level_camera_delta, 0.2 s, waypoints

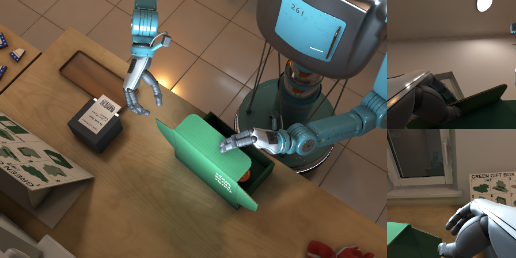R -140 1154 599, 44 71 -55, -78 0 -63, 28, tips 15 26 124, 21 68 125, 4 68 125. L 54 1143 477, -96 22 -19, 18 96 20, 1, tips 14 -39 125, 19 -54 125, 4 -56 126. Base. Camera 1382, -2 91 42, 100 2 0

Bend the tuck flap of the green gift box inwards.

R499500499500500500501t500500500i500500500m500500500 L502490500511500491503t500502499i500498499m500499500 B500500500
